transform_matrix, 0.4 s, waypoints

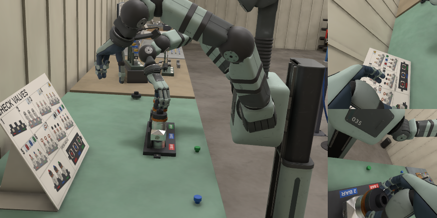R 399 -24 140, 0 -1 -100, -62 79 -1, 46, tips 12 11 104, 18 69 105, 3 70 105, -10 64 102. L 503 348 315, -1 0 -100, -82 57 1, 66, tips 13 0 105, 20 -79 106, 5 -78 106, -8 -34 55. Base. Camera 257 1372 547, 9 -95 -29, -99 -11 5
right matrix: -0.788 -0.616 0.001 0.399 -0.616 0.787 -0.008 -0.024 0.005 -0.007 -1.000 0.140; gripper: 0.046; thumb: 0.012 0.011 0.104; index: 0.018 0.069 0.105; middle: 0.003 0.070 0.105; ring: -0.010 0.064 0.102
left matrix: -0.567 -0.824 -0.010 0.503 -0.824 0.567 0.004 0.348 0.003 0.010 -1.000 0.315; gripper: 0.066; thumb: 0.013 0.000 0.105; index: 0.020 -0.079 0.106; middle: 0.005 -0.078 0.106; ring: -0.008 -0.034 0.055
base: 0.000 0.000 0.000

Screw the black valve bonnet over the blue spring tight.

right matrix: -0.982 0.189 0.000 0.400 0.189 0.982 -0.005 -0.021 -0.001 -0.005 -1.000 0.138; gripper: 0.031; thumb: 0.013 0.023 0.103; index: 0.017 0.061 0.104; middle: 0.003 0.065 0.104; ring: -0.010 0.065 0.102
left matrix: -0.566 -0.824 -0.011 0.503 -0.824 0.566 0.004 0.348 0.003 0.011 -1.000 0.315
